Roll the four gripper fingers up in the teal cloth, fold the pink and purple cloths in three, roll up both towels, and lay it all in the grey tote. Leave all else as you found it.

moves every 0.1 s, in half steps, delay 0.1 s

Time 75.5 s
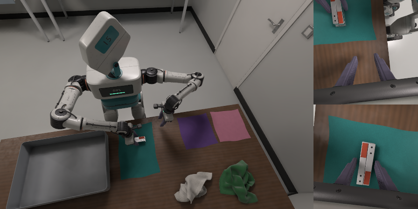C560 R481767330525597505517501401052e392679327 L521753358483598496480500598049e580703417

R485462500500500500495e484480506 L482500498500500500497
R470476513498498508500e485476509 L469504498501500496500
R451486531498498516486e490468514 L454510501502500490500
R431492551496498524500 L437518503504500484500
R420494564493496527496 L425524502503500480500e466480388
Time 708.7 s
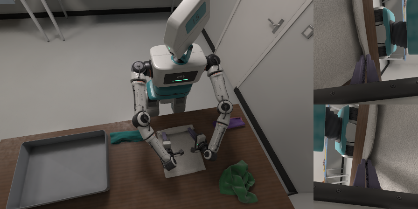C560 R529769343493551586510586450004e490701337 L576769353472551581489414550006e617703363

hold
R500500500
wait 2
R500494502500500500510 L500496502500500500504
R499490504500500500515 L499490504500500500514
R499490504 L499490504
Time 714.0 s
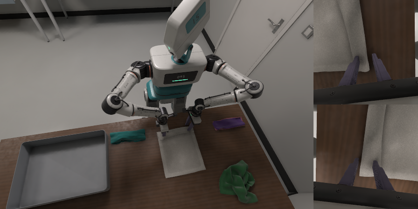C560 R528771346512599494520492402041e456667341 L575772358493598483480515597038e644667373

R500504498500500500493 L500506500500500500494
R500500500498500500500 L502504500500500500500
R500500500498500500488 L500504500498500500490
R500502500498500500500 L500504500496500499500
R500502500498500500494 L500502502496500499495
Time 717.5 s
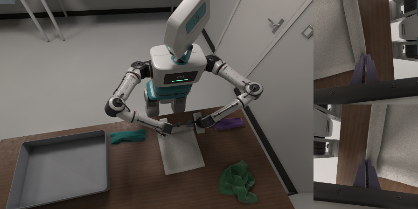C560 R527764349502592540519539410004e460671339 L574764360482592536481461590006e645672373

R500498500528500505500 L500498498527500507500
R500500498527500507500 L501498496528500505500
R501498496529500507500 L501498496530500505500
R501500496530500505500e540532489 L501500496530500505500
R501500496532500506500 L501500494530500505500e464532481
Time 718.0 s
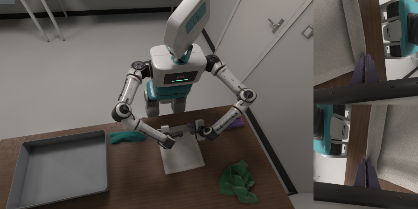C560 R528763349498577563516563424004e468680336 L575763359477577559484437576006e639683368

R501500494531500508500 L502500492530500505500
R502502492531500508500 L502502492532500506500
R500504492531500508500 L502504492532500506500
R500502492530500505500 L502502492530500505495
R501500496519500505500 L500500494517500504500
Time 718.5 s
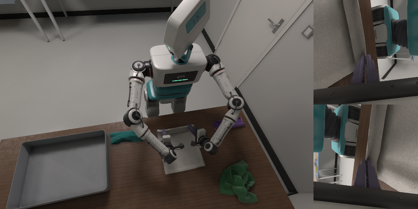C560 R528764346494555583511583446004e482693335 L575764357473555579489417554006e626695364

L500500498506500501500
R500500500500498500500
hold
R500500500
hold
L500500500
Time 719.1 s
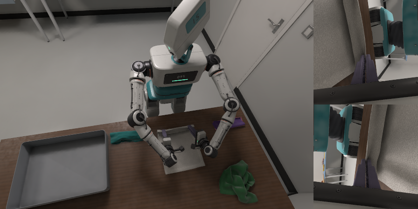C560 R528764346493553585511585448004e484694336 L575764356473553580489415552004e624696363

hold
hold
R502504490 L502504490
R504508483 L504508483
R505508481 L503510480
R502508482 L502508482
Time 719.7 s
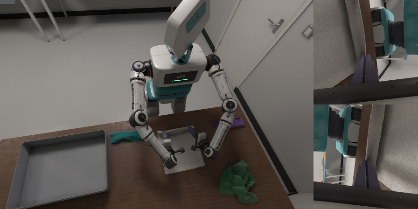C560 R529765343493553585511585448004e488697336 L576765353472553580489415552004e620699363

R502506482 L502506482
R504506483 L504504483
R504504484498500500500 L504504484498500500500
R504504484 L504504484
R504502484496500499500 L504504484496500499500
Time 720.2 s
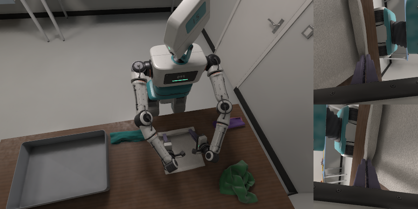C560 R530766338493554584511584447004e494700338 L577766348472554580489416553004e613701362

R503504486496500499500 L501504486496500499500
hold
L500500498
hold
hold
R500500494496500499500 L500502498496500499500
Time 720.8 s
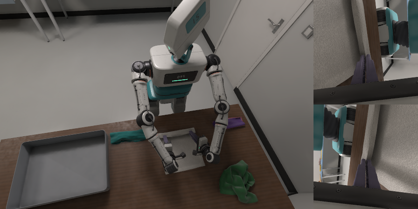C560 R530767337494555583512583446004e496700338 L577767346473555579489417554004e611702362

R501502490494500499500 L501504496494500499500
R503504488494500499500 L502504492492500498500
R503504486494500500500 L502502492494500499500
R503502486492500500500 L502502492494500499500
R503502486492500498500 L500504494492500498500
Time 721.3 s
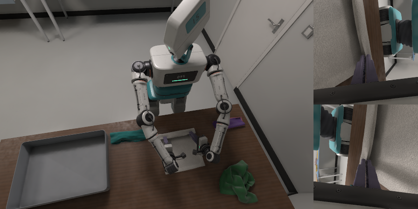C560 R531767334494560580512580441004e496698338 L578767345474560576488420559004e614699361

R502502484492500498500 L500502494492500498500
R504502484494500499500 L502502492492500498500
R502502490496500499500
hold
R500500498498500500500
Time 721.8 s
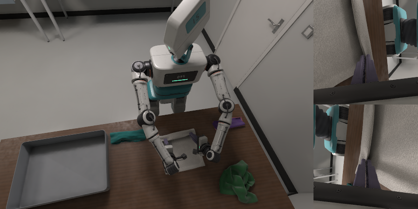C560 R531768331495563577513577438004e497698338 L578768344475564573487423563004e616697361

R500500498
R500500500500500500510 L500500500500500500510
R500498502500500500505 L500496502500500500505e506486500
R499494504498500500513e484480492 L499492504498500500513e514480501
R499492504 L499492504496500499500
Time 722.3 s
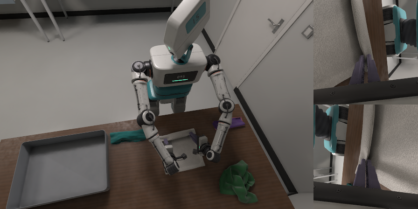C560 R531768331495564577513577437004e495696337 L578767344475564573487423563014e618695361

R499494504496500499512 L499494504496500501508
R500498502496500499500
R500496498494500499512 L500498498496500499500
R501494494492500498500 L502494492490500498500
R503490488488500497500 L503490486486500497504
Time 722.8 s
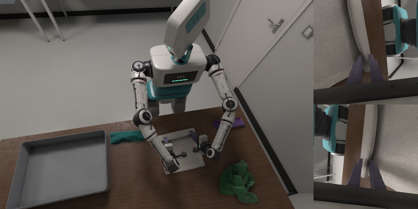C560 R531766331495567574514574434020e491692336 L578766344475567570486426566018e622692362

R504484484483500496500 L504484483484500496500
R504482484479500495508 L504482483480500497505
R501482490477502494500 L501482488476498496500
R500482498477502494506 L501482494476498496506
R500480502475502494500 L500480498474498498500e545448519
